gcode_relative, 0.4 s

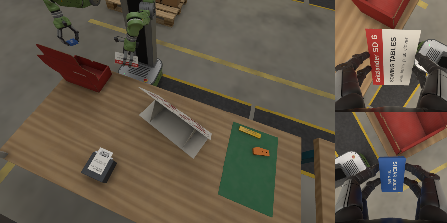R 496 -200 937, 22 26 -94, 88 -46 8, 50, tips 18 -31 147, 18 35 146, -18 35 146, -18 -32 146. L 498 208 937, 23 -26 -94, -88 -46 -8, 100, tips 18 60 147, 18 -56 146, -18 -56 147, -18 60 147. Base. Camera 1140 690 1716, -44 -12 -89, -34 94 4

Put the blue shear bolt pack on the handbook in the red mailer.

T1 G91 G1 X0.0 Y0.0 Z0.0 A0.0 B0.0 C0.0 S35.3
T2 G91 G1 X0.0 Y0.0 Z0.0 A0.0 B0.0 C0.0 S85.2
M100 (base) -0.8 -31.7 -0.2
